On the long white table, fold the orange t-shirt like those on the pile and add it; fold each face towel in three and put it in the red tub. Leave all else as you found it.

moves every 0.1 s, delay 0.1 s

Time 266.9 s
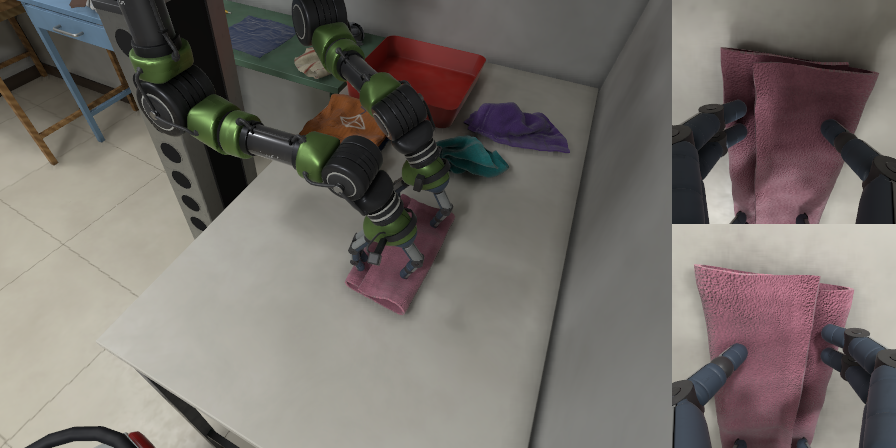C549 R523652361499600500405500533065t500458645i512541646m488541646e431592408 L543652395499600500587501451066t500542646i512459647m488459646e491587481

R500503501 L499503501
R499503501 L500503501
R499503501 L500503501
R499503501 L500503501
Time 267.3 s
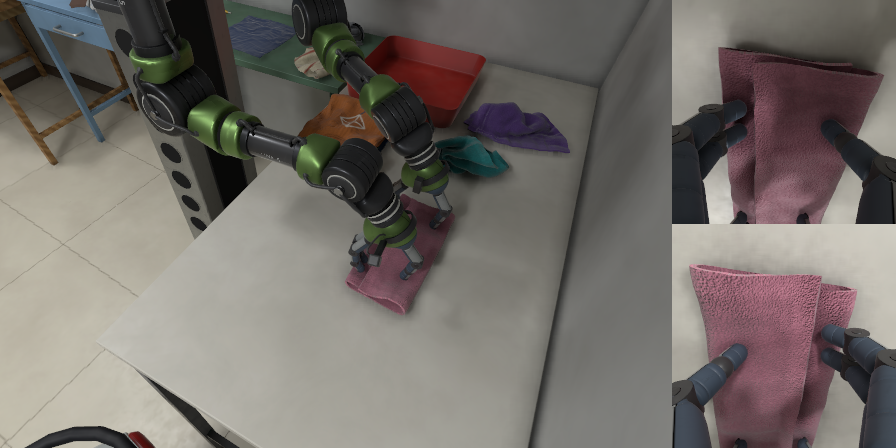C549 R523653361499600500405500533065t500458645i512541646m488541646e431592408 L543653395499600500587501451066t500542646i512459647m488459646e491587481

hold
R500502501
R500502501 L499500500
Rt500500501 L499501500
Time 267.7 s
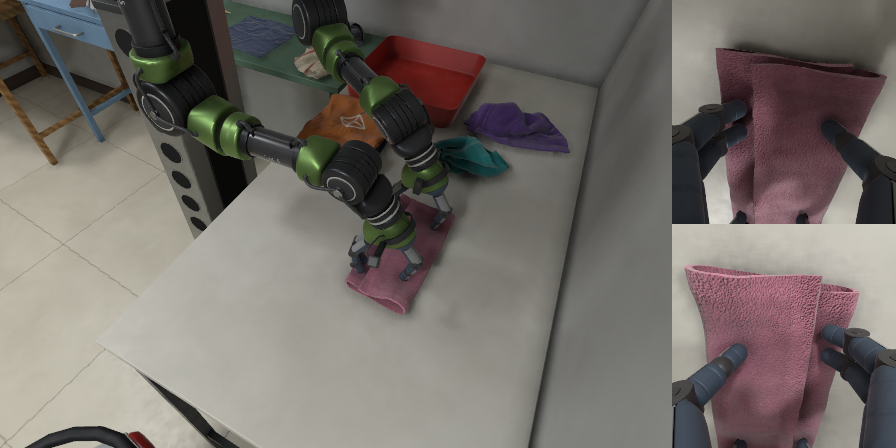C549 R523654361499600500405500533066t500458645i512541646m488541646e431592408 L543654395499600500587501451066t500542646i512459647m488459646e491587481

hold
Lt500500499
Rt500499500
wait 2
R499501501 L500500501
L500501501
R499502501 L500502501t500499501
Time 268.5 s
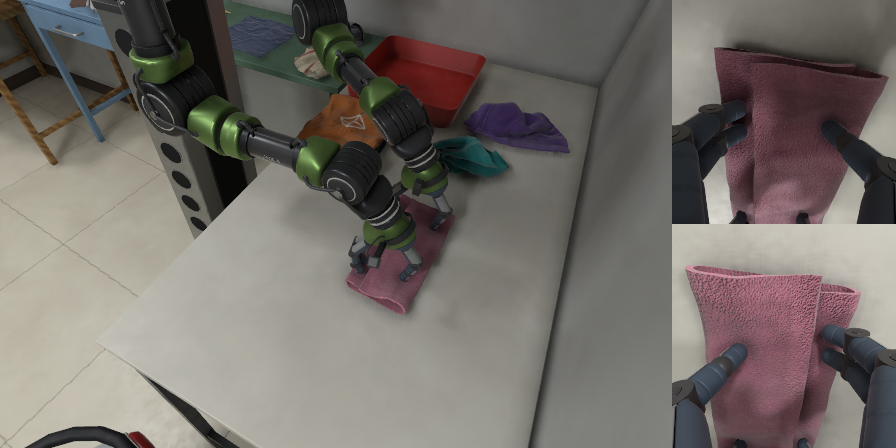C549 R523655361500600499405500533066t500458646i512541646m488541646e431592408 L543654395499600500587501451066t500542645i512459647m488459646e491587481

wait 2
L499502501
hold
R500502501
hold
L499502501500500500500t500501500
hold
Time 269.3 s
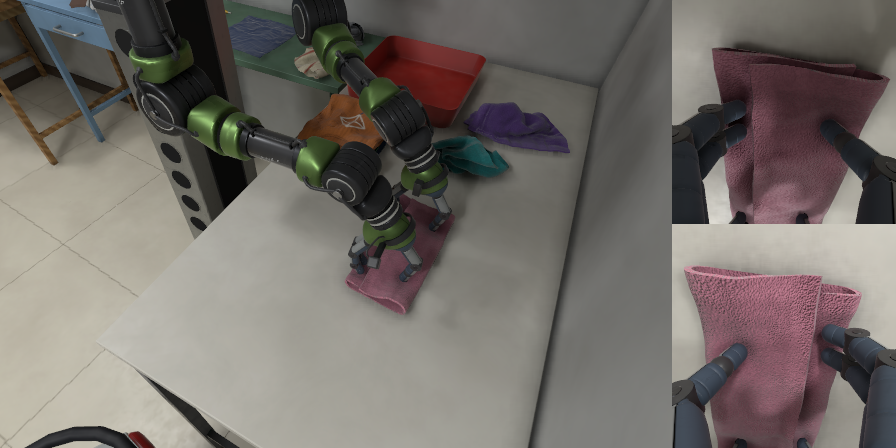C549 R524655361500600499405500533066t500458645i512541646m488541646e431592408 L543655394500600500587500451066t500542646i512459647m488459646e491587481

hold
Rt500504500i500496500m500496500 Lt500496500i500504500m500504500
R499502501t500505500i500495500m500495500 Lt500495500i500505500m500505500
L500502501
Rt500505500i500495500m500495500 Lt500495500i500505500m500505500
Rt500505500i500495500m500495500 L499503502t500495500i500505500m500505500
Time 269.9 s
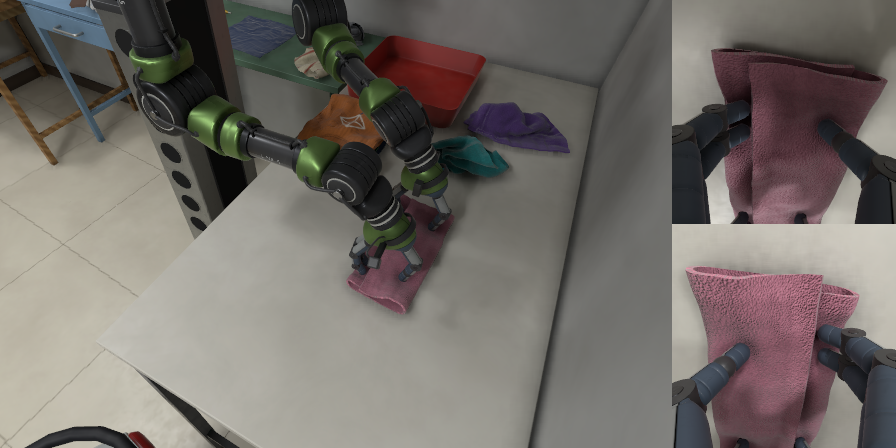C549 R524655361500600499405500533060t500461645i512537646m488537646e431592408 L543655394500600499587500451060t500539646i512462647m488463646e491587481

Rt500505500i500495500m500495500 Lt500495500i500505500m500505500
R499503501t500505500i500495500m500495500 L499502502t500495500i500505500m500505500
Rt500505500i500495500m500495500 Lt500495500i500505500m500505500
Rt500505500i500495500m500495500 Lt500495500i500505500m500505500
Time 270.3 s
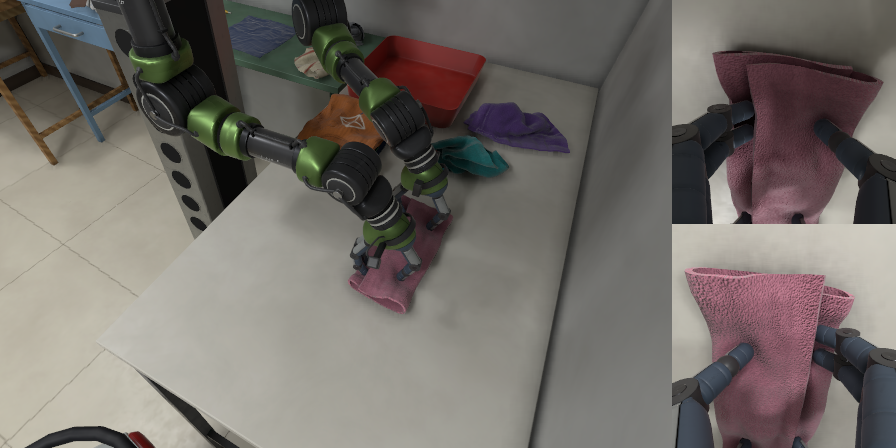C549 R524655361500600499405500533052t500464645i512533647m488533646e431592408 L543655394500600499587500451052t500535646i512467647m488467647e491587481

Rt500505500i500495500m500495500 L499503502t500495500i500505500m500505500
R498502501t500505500i500495500m500495500 Lt500495500i500505500m500505500
Rt500505500i500495500m500495500 Lt500495500i500505500m500505500
Rt500505500i500495500m500495500 L499502502t500495500i500506500m500505500
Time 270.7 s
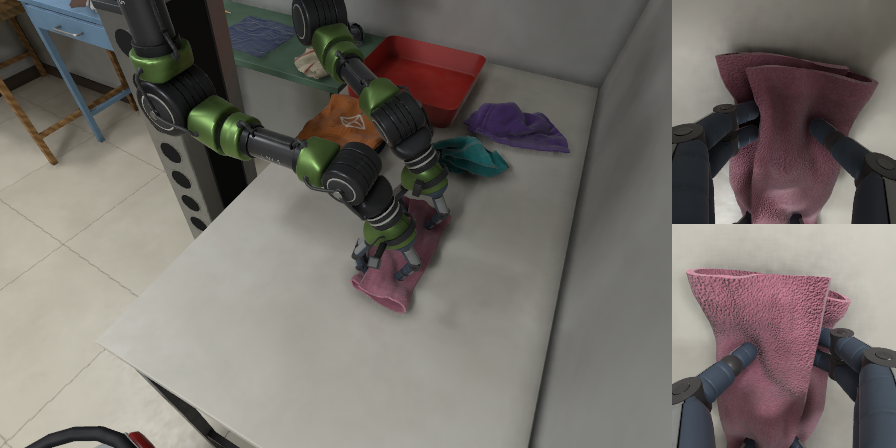C549 R524655361500600499405500533043t500468645i512528647m488528646e431592408 L543655394500600499587500451043t500531646i512471647m488471647e491587481

Rt500505500i500495500m500495500 Lt500495500i500506500m500505500
Rt500505500i500495500m500495500 Lt500495500i500506500m500505500
R499503501t500505500i500495500m500495500 Lt500495500i500506500m500505500
Rt500505500i500495500m500495500 Lt500495500i500506500m500505500
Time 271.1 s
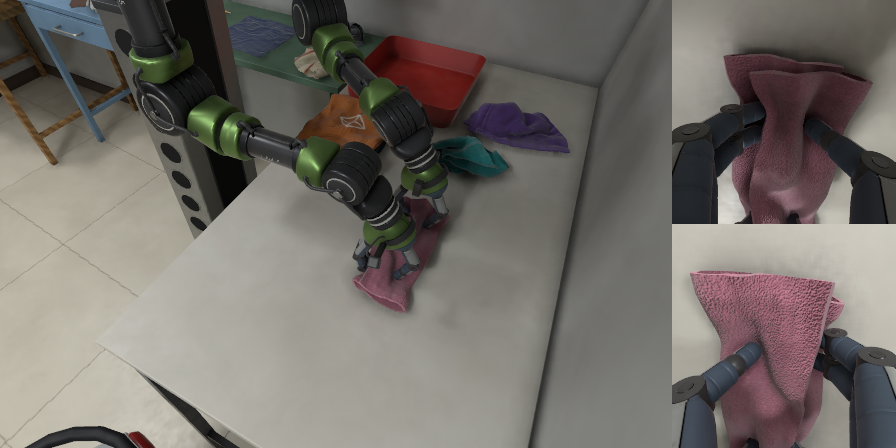C549 R524655361500600499405500533035t500471645i512523647m488523646e431592408 L543655394500600499587500451034t500527646i512476647m488476647e491587481

Rt500505500i500495500m500495500 L499503502t500495500i500506500m500505500
Rt500505500i500495500m500495500 Lt500495500i500506500m500505500
Rt500505500i500495500m500495500 Lt500495500i500506500m500506500
Rt500499500i500495500m500495500 Lt500494500i500506500m500506500
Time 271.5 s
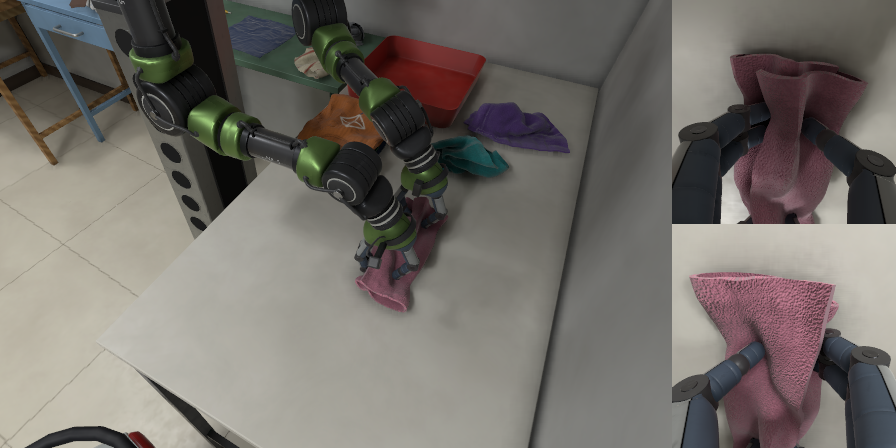C549 R524655361500600499405500533027t500474646i512518647m488519647e431592408 L543655394500600499587500451026t500523646i512482647m488480647e491587481

R498502500t500499500i500495500m500494500 Lt500494500i500507500m500506500
Ri500495500m500494500 L499502502t500499499i500507499m500506499
R498503500i500494500m500493499 Li500508499m500507500
Ri500494500m500493499 L500503502i500508499
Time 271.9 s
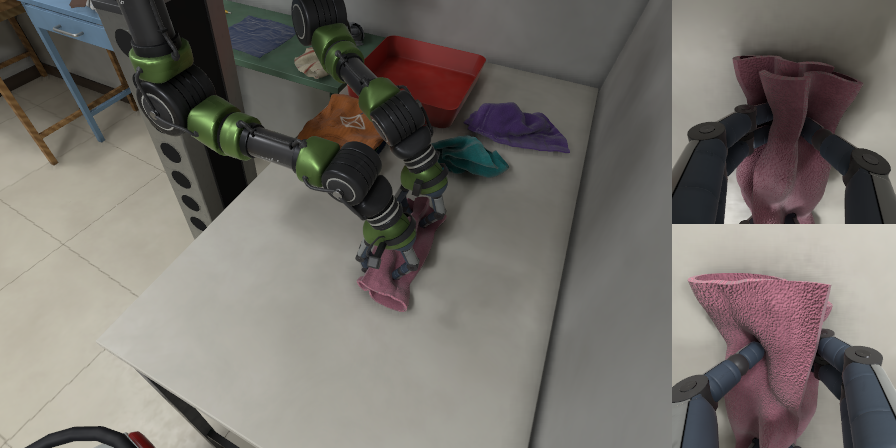C549 R524655361500600499405500533024t500473645i512514647m488515647e431592408 L543655394500600499587500451018t500521646i512486648m488485647e491587481

R499503500i500494499m500493499 Li500507499m500506499
R499502500i500494499m500493499 Lt500501500i500507499m500507499
Ri500494499m500493499 Li500508499m500507499
Ri500494500m500493499
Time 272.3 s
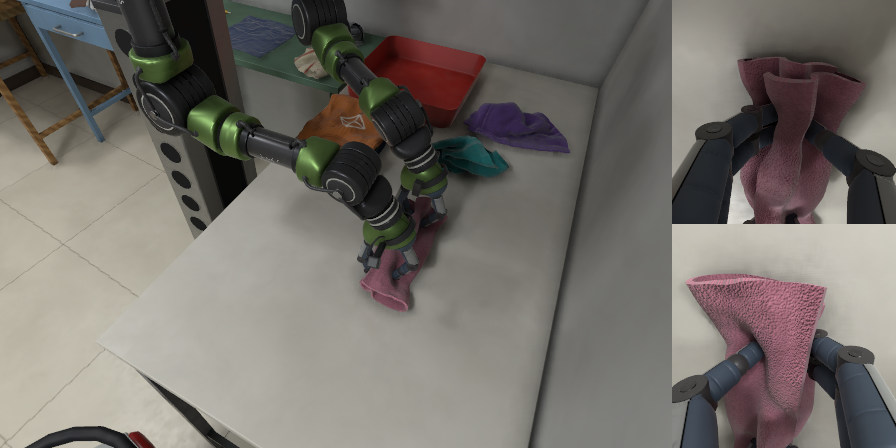C549 R524655361500600500405500532019t500473645i512509647m488510647e431592408 L543655394499600499587500451015t500522645i512491648m488490647e491587481

R499503500i500494500m500493499 L500502502t500501500i500508499m500507499
Ri500494499m500493499 Li500503499m500507499
Ri500494499m500493499 Lm500507499
R499502500t500503499i500496498m500496498 Li500504498m500503499
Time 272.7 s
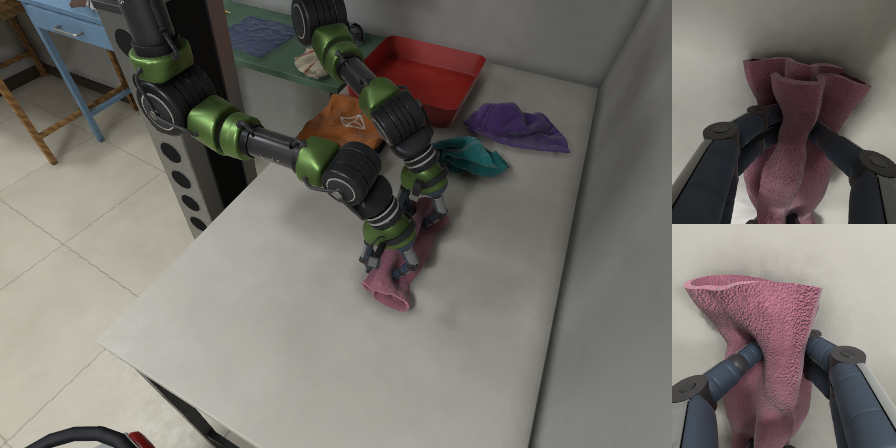C549 R524655361500600500405500532016t500473646i512505647m488507648e431592408 L543655394500600499587500451014t500525645i512495648m488494648e491587481

Rt500508498i500493497m500493496 Lt500494499i500508497m500505497
Rt500513497i500490495m500489495 Lt500489497i500511495m500508495
Rt500515496i500489495m500489495 Lt500486496i500513495m500511495
Li500511495
R498503501 L499502502t500488496m500509496
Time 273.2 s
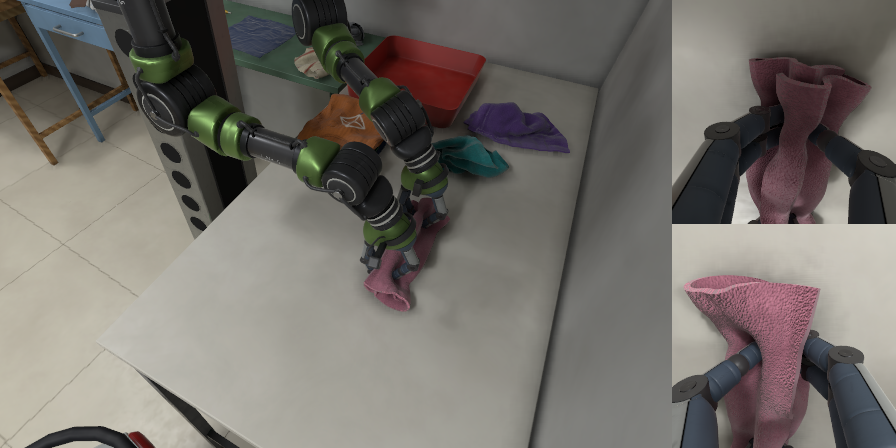C549 R524655361500600500405500533012t500474645i512503646m488504647e431592408 L543655394500600499587500451010t500524645i512498647m488496646e491587481

Li500510495
R498502501 L499503502
hold
hold
R499503501
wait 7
R498502501 L499503502
hold
hold
hold
hold
R498503501
hold
hold
L499502502
hold
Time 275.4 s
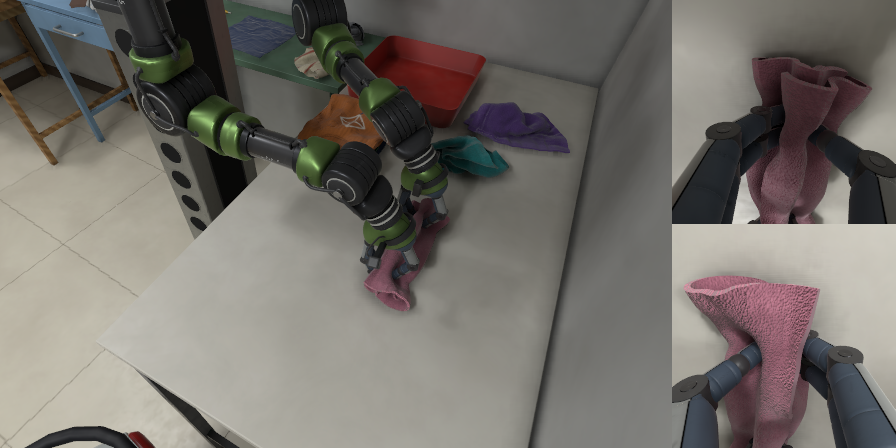C549 R524655361500600499405500533011t500475645i512502646m488504646e431592408 L543655394500600499587500451009t500523645i512498646m488497646e491587481

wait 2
R498493501 L499493502
R498482501 L499482502501500500500
R499467501 L499467502
R500455501 L499455502
R500448502501499500500 L498448504501499500500
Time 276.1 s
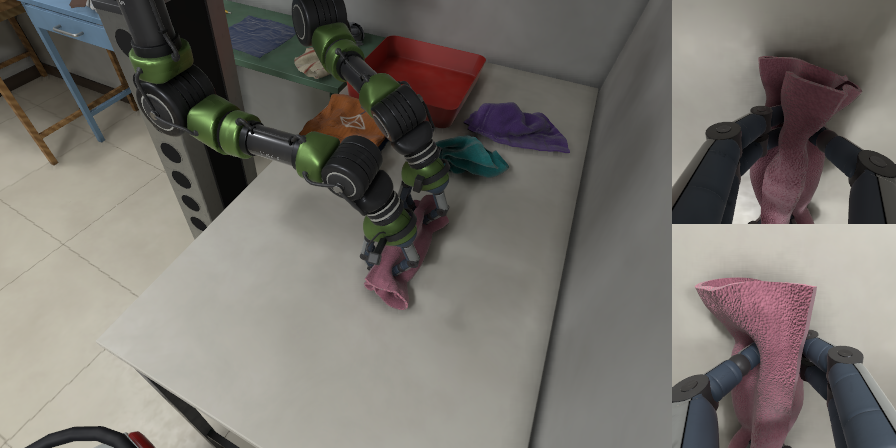C549 R523651361500600500405500533010t500475645i512502646m488503646e431592408 L543651394500600500587500451009t500523644i512498646m488497646e491587481

R500446504501497500500 L497445507500497500500
R501446506500495500500 L495445510500495500500
R502447508500493500500 L494447513500493500500
R503454509500493500500 L494454514501493500500
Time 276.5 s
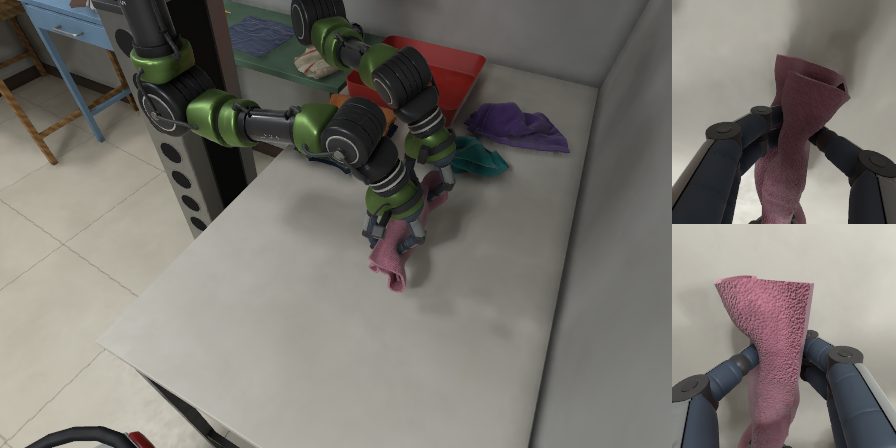C549 R524634362500600500405500530010t500475645i512502646m488503646e432592408 L542634396500600500588500453009t500523644i512499646m488497646e490588482

R502463509500494501500 L495463513501493500500
R501477507500496501500 L496477509
Rm500491496
R500495502500499500500
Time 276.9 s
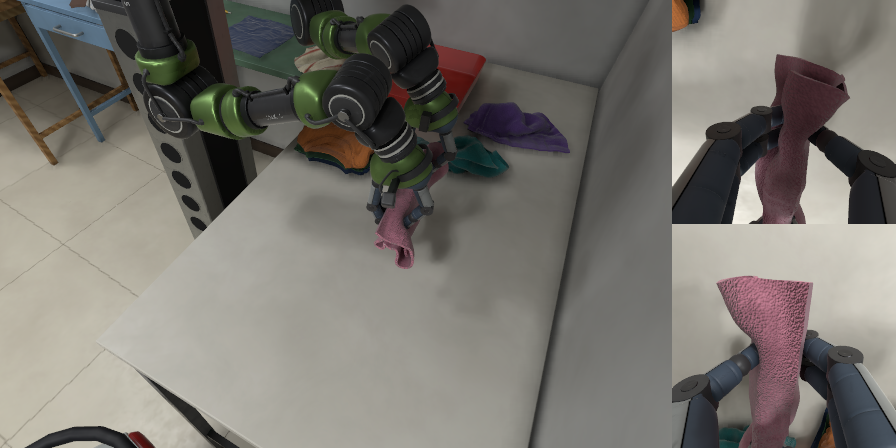C549 R525621365499600500403499524010t500476645i512502646m488503646e435592406 L541621400500600500591500459009t500523644i512499646m488497646e490588482

hold
hold
hold
hold
B502499505
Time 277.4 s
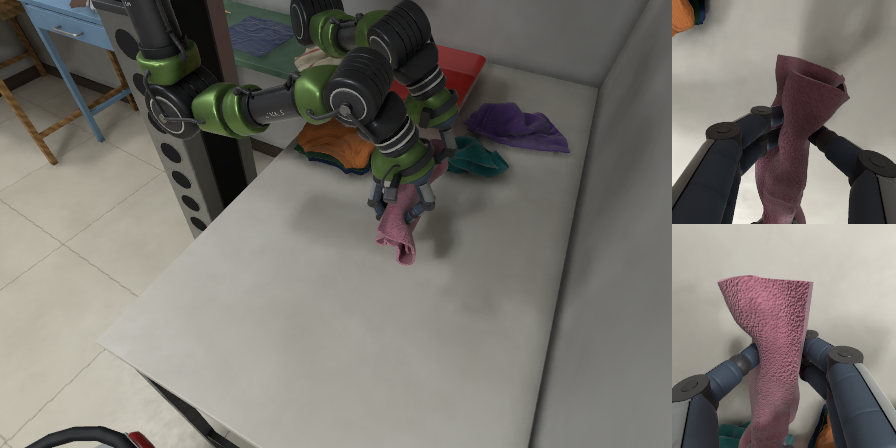C549 R525620365499600500403499523010t500476645i512502646m488502646e435592406 L540620400500600501592501460009t500523644i512499646m488497646e490588482

B508497518
R499500500 L500499501 B517493537
B525491553
B530489562
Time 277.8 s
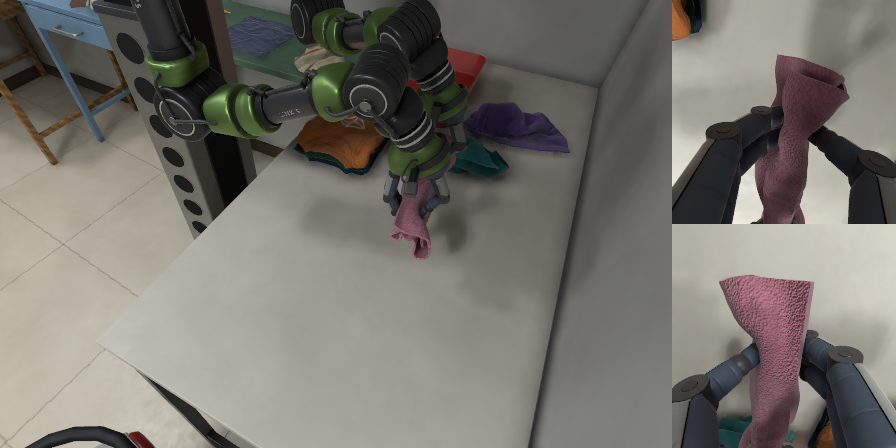C549 R534619368500600500401500516010t500476645i512502646m488502646e441592404 L547619404500600501594500466009t500523644i512499646m488497646e491588482

B530489562
B525490554
B517494539
B508498519
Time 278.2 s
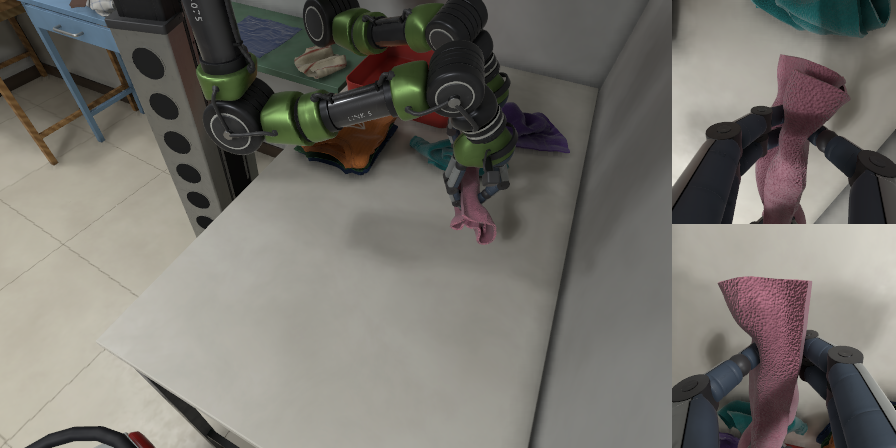C549 R559620376499600500400499500009t500476645i512502646m488502646e460592397 L567620414499600501598501482008t500523644i512499646m488497646e497588483

hold
hold
hold
hold
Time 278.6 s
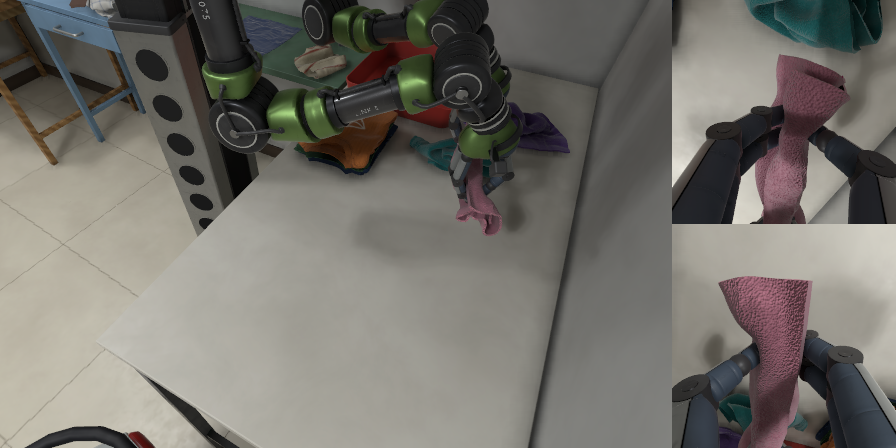C549 R560619379499600500400499498009t500476645i512502646m488502646e463592396 L566619417500600501599500484008t500523644i512499646m488497646e497588484

hold
hold
hold
hold
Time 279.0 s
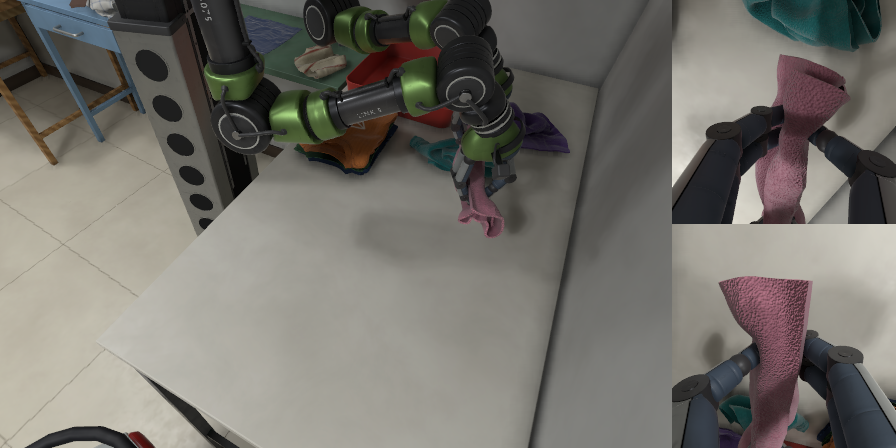C549 R561620378499600500400499498009t500476645i512502646m488502646e464592396 L568620416499600501599501484008t500523644i512499646m488497646e498588483

R500498505500498500500 L498498505500498500500
R504498509500496500500 L498498508500496500500
R507498514500493500500 L499498512500494500500
R509497518500491499500 L498498515500493499500
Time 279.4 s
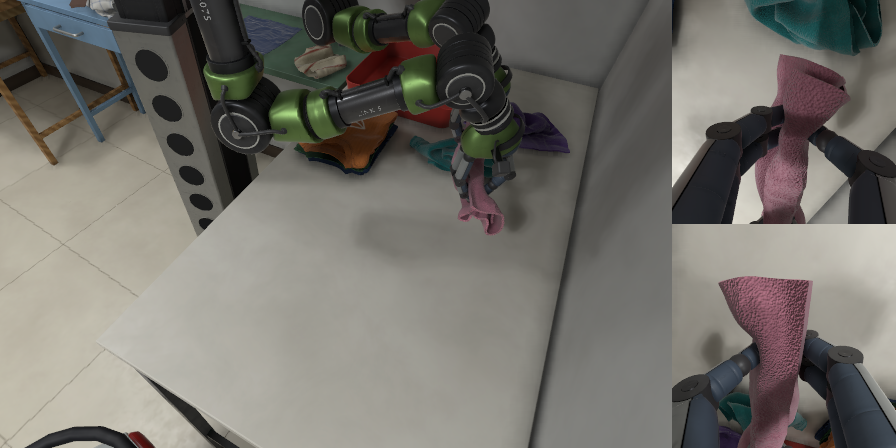C549 R561620380499600500400499496009t500476645i512502646m488502646e464592396 L567619418499600501599501486008t500523644i512499646m488497646e498588484

R510497522500489499500 L497498519499491499500
R510496525500488499500i500490495 L496498522499490500500
R511496529500487499500 L496497525499488500500
R513496532500486500500 L496496527500488500500
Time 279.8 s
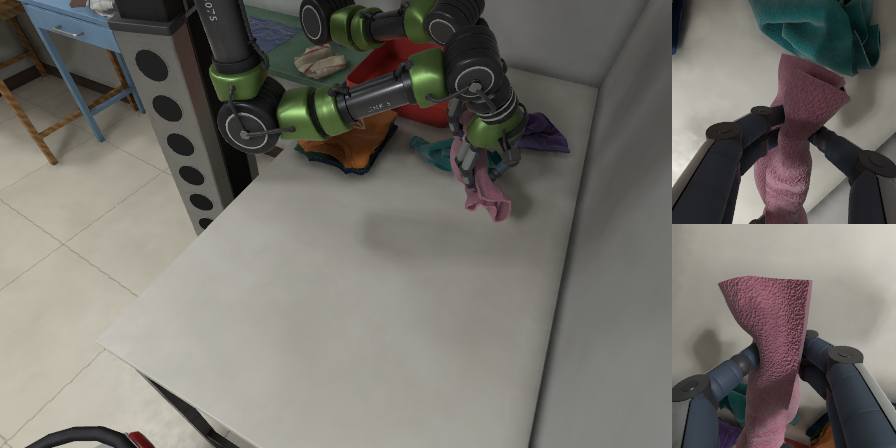C549 R565619386500600500401500484009t500476645i512502646m488502646e467592396 L566619424500600500600500496008t500523644i512499646m488497646e496589487

R515496536500485500500 L495497531500486500500
R516496539500484500500 L495497534500485500500
R517496544500483499500 L494497538500484500500
R517496547500482499500 L493496540500483500500
